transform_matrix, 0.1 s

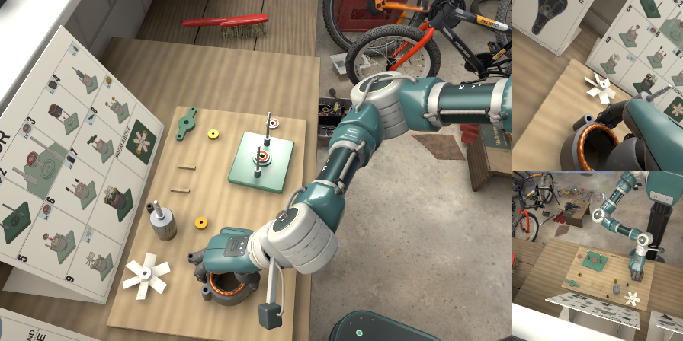R 476 82 53, -1 1 -100, 99 12 -1, 68, tips 16 5 125, 24 88 125, 6 88 125, -10 40 63, -21 39 57. Camera 365 280 721, 19 -53 -83, -93 -37 3
matrix: -0.122 0.993 -0.009 0.476 0.993 0.122 0.009 0.082 0.010 -0.008 -1.000 0.053; gripper: 0.068; thumb: 0.016 0.005 0.125; index: 0.024 0.088 0.125; middle: 0.006 0.088 0.125; ring: -0.010 0.040 0.063; little: -0.021 0.039 0.057

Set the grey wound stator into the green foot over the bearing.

matrix: -0.121 0.993 -0.008 0.477 0.993 0.121 0.009 0.082 0.009 -0.007 -1.000 0.053; gripper: 0.053; thumb: 0.018 0.050 0.115; index: 0.022 0.065 0.123; middle: 0.005 0.067 0.120; ring: -0.010 0.041 0.058; little: -0.021 0.039 0.054
